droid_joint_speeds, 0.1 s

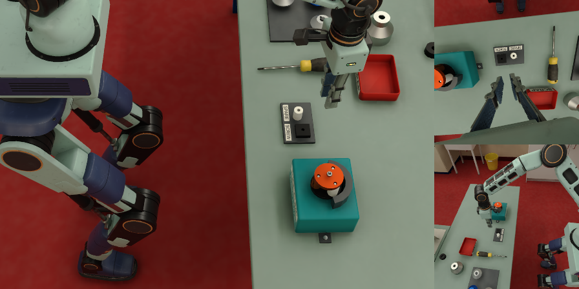R joints 38 50 45 88 -40 59 7, 577 -89 887, -1 0 -100, -19 98 0, 20. Torso joints 342. Base. Camera 337 -857 1891, 1 54 -84, 100 0 1

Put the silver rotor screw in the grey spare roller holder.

[0.06, -0.08, -0.22, -0.10, 0.24, 0.00, 1.60, 0.86, 0.004, 0.000, 0.000, 0.00]
